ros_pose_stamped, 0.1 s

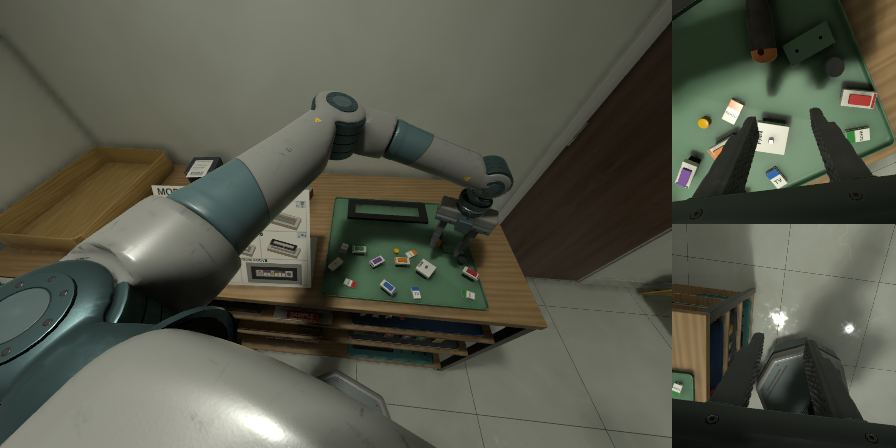R 405 -498 240, 0 0 -100, -94 -35 0, 44. L 613 -78 99, 0 0 -100, 2 -100 0, 58. Base. Head 27 50. Camera 124 32 667, 57 29 -77, 45 -89 0
right_pose: {position: {x: 0.4051, y: -0.4981, z: 0.2403}, orientation: {x: -0.821, y: 0.571, z: 0.000, w: 0.003}}
right_gripper: {position: 0.0445}
left_pose: {position: {x: 0.6128, y: -0.0781, z: 0.0986}, orientation: {x: -1.000, y: -0.010, z: 0.002, w: 0.002}}
left_gripper: {position: 0.0576}
base: {forward: 0.0000, left: 0.0000, turn_left: 0.000}
head: {pan: 0.471, tilt: 0.871}

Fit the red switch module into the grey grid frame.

right_pose: {position: {x: 0.4050, y: -0.4981, z: 0.2402}, orientation: {x: -0.821, y: 0.571, z: 0.000, w: 0.003}}
left_pose: {position: {x: 0.6074, y: -0.1634, z: 0.0864}, orientation: {x: -0.997, y: 0.082, z: 0.001, w: -0.002}}
